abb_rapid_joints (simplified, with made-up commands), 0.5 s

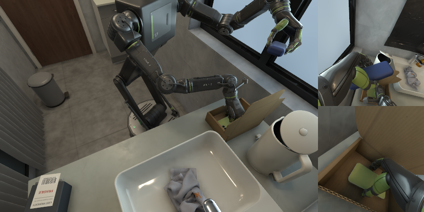R joints 52 2 -58 60 7 -79 73, 620 -44 20, 2 0 -100, 91 -42 2, 79, tips 15 -1 125, 24 92 126, 6 93 125, -10 40 65, -21 40 58. L joints 68 20 -25 81 60 -79 52, 628 71 392, 0 -75 -66, -100 -1 1, 50, tips 15 -12 125, 21 -77 125, 4 -77 125, -12 -78 122, -29 -77 109. Torso joints 447. Base. Camera 641 -669 742, -42 49 -77, 78 63 -2
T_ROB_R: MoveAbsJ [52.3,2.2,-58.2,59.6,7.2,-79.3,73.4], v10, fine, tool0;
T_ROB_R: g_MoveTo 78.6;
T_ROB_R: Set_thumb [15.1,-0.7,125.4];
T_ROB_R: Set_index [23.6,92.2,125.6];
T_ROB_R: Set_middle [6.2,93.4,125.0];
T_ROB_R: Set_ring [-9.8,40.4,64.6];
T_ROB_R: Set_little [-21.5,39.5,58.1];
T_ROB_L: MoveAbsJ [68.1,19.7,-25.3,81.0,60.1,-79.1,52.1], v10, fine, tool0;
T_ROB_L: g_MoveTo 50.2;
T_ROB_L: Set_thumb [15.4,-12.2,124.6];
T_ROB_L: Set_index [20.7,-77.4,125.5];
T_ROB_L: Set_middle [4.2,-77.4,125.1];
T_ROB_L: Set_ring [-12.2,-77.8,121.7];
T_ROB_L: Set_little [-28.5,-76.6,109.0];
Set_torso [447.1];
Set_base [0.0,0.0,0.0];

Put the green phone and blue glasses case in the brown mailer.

T_ROB_R: MoveAbsJ [55.2,8.3,-58.1,78.7,8.3,-92.4,73.1], v200, fine, tool0;
T_ROB_R: g_MoveTo 83.7;
T_ROB_R: Set_thumb [15.1,-2.7,124.4];
T_ROB_R: Set_index [23.6,96.2,125.6];
T_ROB_R: Set_middle [6.2,96.4,125.0];
T_ROB_R: Set_ring [-9.8,40.4,65.7];
T_ROB_R: Set_little [-21.5,39.5,59.1];
T_ROB_L: MoveAbsJ [68.0,19.8,-25.3,81.3,60.0,-79.1,52.2], v10, fine, tool0;
T_ROB_L: g_MoveTo 35.0;
T_ROB_L: Set_thumb [15.7,-28.2,122.6];
T_ROB_L: Set_index [20.7,-69.2,124.0];
T_ROB_L: Set_middle [4.7,-71.5,123.8];
T_ROB_L: Set_ring [-11.9,-75.9,121.2];
T_ROB_L: Set_little [-28.7,-75.6,109.0];
Set_torso [448.4];
